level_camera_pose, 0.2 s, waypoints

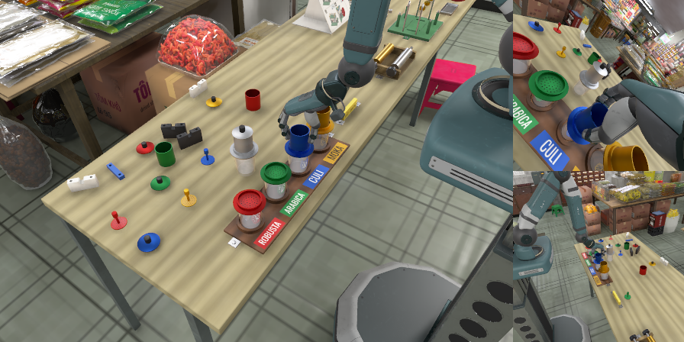R 76 651 760, -1 100 0, -91 -1 42, 42, tips 15 14 124, 24 72 125, 6 72 125. Base. Camera 775, -3 71 70, 100 5 0
R519663440499600500409499542042t500500500i500500500m500500500 B500500500

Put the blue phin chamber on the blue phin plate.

R519663440499600501409499542028t500503500i500499500m500498500
